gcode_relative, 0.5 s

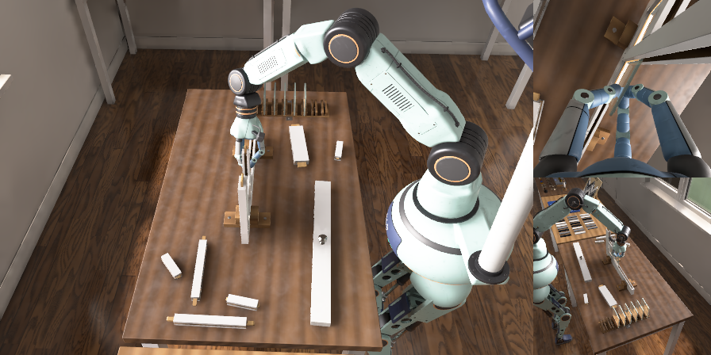R 505 -162 141, -1 34 -94, 100 -1 -1, 0, tips 0 -10 146, 6 5 145, -5 5 146. Base. Camera 414 805 1097, 2 -69 -72, -100 -3 0

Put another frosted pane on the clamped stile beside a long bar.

G91 G1 X-0.1 Y0.4 Z-1.8 A0.0 B0.0 C0.0 S0.0
M100 (thumb) 0.0 -24.7 14.1
M100 (index) 25.0 16.3 21.0
M100 (middle) -25.8 17.3 22.0
